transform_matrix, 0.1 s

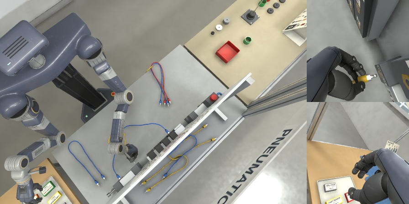R 415 -460 1150, 22 -16 -96, 73 -62 28, 27, tips 15 26 125, 24 68 126, 6 68 125, -10 40 66, -22 39 60. L 590 -26 913, 39 -46 -80, -1 -87 50, 7, tips 14 -36 124, 25 -57 125, 5 -58 125, -10 -43 56, -22 -42 50. Base. Camera 630 126 2173, -18 16 -97, 67 74 0
right matrix: 0.644 0.732 0.223 0.415 0.765 -0.622 -0.165 -0.460 0.018 0.277 -0.961 1.150; gripper: 0.027; thumb: 0.015 0.026 0.125; index: 0.024 0.068 0.126; middle: 0.006 0.068 0.125; ring: -0.010 0.040 0.066; little: -0.022 0.039 0.060
left matrix: 0.920 -0.006 0.392 0.590 0.190 -0.868 -0.458 -0.026 0.343 0.496 -0.798 0.913; gripper: 0.007; thumb: 0.014 -0.036 0.124; index: 0.025 -0.057 0.125; middle: 0.005 -0.058 0.125; ring: -0.010 -0.043 0.056; little: -0.022 -0.042 0.050
base: 0.000 0.000 0.000

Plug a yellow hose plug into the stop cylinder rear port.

right matrix: 0.644 0.732 0.224 0.415 0.765 -0.622 -0.167 -0.460 0.017 0.278 -0.960 1.150
left matrix: 0.920 -0.007 0.393 0.597 0.190 -0.868 -0.460 -0.026 0.344 0.497 -0.796 0.914; gripper: 0.000; thumb: 0.018 -0.060 0.114; index: 0.022 -0.045 0.120; middle: 0.005 -0.047 0.119
